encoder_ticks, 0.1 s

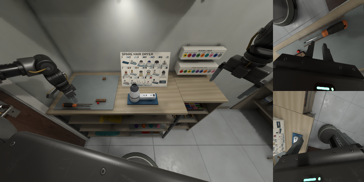R joints 141 35 -133 110 -68 34 -157, 485 -310 341, 0 0 -100, -73 -69 0, 110. L joints 103 74 -118 105 -74 -1 -89, 409 532 98, 0 1 -100, 48 88 1, 27. Torso joints 746. Base. Camera 126 17 639, 64 14 -76, 21 -98 0
3652,2447,538,3304,1277,2434,262,110,3224,2890,702,3241,1204,2040,1037,27,746,0,0,2048

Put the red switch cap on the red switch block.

3653,2447,538,3304,1277,2434,263,110,3198,2854,719,3264,1217,2035,1203,27,746,0,0,2048
